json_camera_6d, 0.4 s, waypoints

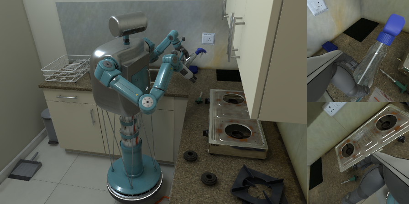R 226 -183 1495, 30 -14 94, 62 78 -9, 90, tips 15 -5 124, 21 99 125, 4 100 125. L 247 -304 1843, 15 99 -5, -60 5 -80, 53, tips 15 -11 125, 21 -79 125, 4 -79 125. Base. Camera 1762, -4 -87 -50
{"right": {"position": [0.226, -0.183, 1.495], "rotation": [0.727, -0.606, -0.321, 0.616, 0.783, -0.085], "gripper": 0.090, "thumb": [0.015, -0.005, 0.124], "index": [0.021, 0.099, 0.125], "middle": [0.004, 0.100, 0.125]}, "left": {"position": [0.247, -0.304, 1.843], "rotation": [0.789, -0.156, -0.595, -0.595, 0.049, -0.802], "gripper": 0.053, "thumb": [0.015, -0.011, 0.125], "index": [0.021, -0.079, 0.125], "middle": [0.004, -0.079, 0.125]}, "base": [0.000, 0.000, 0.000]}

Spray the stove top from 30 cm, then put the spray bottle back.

{"right": {"position": [0.261, -0.233, 1.538], "rotation": [0.714, -0.479, -0.510, 0.578, 0.815, 0.045], "gripper": 0.090, "thumb": [0.015, -0.006, 0.124], "index": [0.021, 0.099, 0.125], "middle": [0.004, 0.100, 0.125]}, "left": {"position": [0.239, -0.288, 1.760], "rotation": [0.708, -0.007, -0.706, -0.696, -0.179, -0.696], "gripper": 0.038, "thumb": [0.017, -0.039, 0.119], "index": [0.020, -0.061, 0.122], "middle": [0.004, -0.069, 0.123]}, "base": [0.000, 0.000, 0.000]}
